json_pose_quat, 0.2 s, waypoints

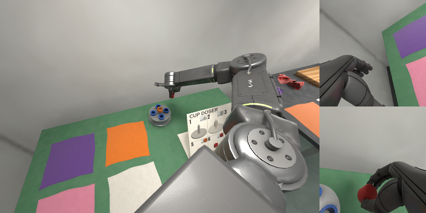R 505 -479 1047, -1 0 -100, 50 -86 0, 24, tips 13 21 104, 21 57 105, 6 57 105, -8 36 47, -18 35 43. L 370 435 1108, 0 0 -100, -100 0 0, 81, tips 13 10 103, 18 -89 104, 3 -90 105, -11 -90 102, -24 -88 86. Base. Head -40 48. Camera 113 -50 1577, 51 -43 -74, -64 -77 0
{"right": {"position": [0.505, -0.479, 1.047], "rotation": [0.001, 0.966, 0.260, -0.003], "gripper": 0.024, "thumb": [0.013, 0.021, 0.104], "index": [0.021, 0.057, 0.105], "middle": [0.006, 0.057, 0.105], "ring": [-0.008, 0.036, 0.047], "little": [-0.018, 0.035, 0.043]}, "left": {"position": [0.370, 0.435, 1.108], "rotation": [0.002, 0.707, -0.707, 0.000], "gripper": 0.081, "thumb": [0.013, 0.010, 0.103], "index": [0.018, -0.089, 0.104], "middle": [0.003, -0.090, 0.105], "ring": [-0.011, -0.090, 0.102], "little": [-0.024, -0.088, 0.086]}, "base": [0.000, 0.000, 0.000], "head": [-0.697, 0.839]}

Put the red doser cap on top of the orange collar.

{"right": {"position": [0.504, -0.480, 1.047], "rotation": [0.000, 0.966, 0.260, -0.003], "gripper": 0.009, "thumb": [0.018, 0.057, 0.087], "index": [0.017, 0.037, 0.098], "middle": [0.005, 0.040, 0.097], "ring": [-0.009, 0.035, 0.047], "little": [-0.018, 0.034, 0.044]}, "left": {"position": [0.369, 0.433, 1.109], "rotation": [0.001, 0.707, -0.707, 0.000]}, "base": [0.016, 0.051, -0.051]}
